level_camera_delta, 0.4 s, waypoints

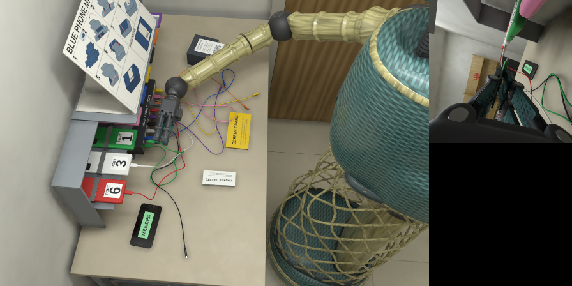R -188 1234 779, -18 0 -98, 0 100 0, 6. Base. Camera 1396, 0 85 52, 100 0 0

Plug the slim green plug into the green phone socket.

R471495501500500500494 B500500500
